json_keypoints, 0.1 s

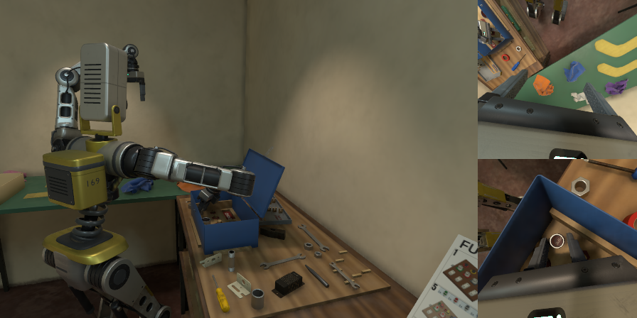R 364 -196 48, 1 49 -87, 100 -2 0, 38. L 360 183 536, 0 0 -100, 0 100 0, 110. Base. Camera -601 -870 549, 87 44 -22, 45 -89 2
{"right": {"points": [363.4, -255.5, 152.1, 335.3, -195.8, 47.8, 392.8, -196.7, 47.7]}, "left": {"points": [360.2, 182.8, 656.0, 360.3, 247.7, 536.0, 360.3, 117.7, 536.0]}, "base": [0.0, 0.0, 0.000]}

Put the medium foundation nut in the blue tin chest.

{"right": {"points": [362.3, -257.6, 159.1, 334.3, -197.8, 54.8, 391.8, -198.7, 54.7]}, "left": {"points": [360.1, 182.8, 656.1, 360.2, 247.7, 536.1, 360.2, 117.7, 536.1]}}
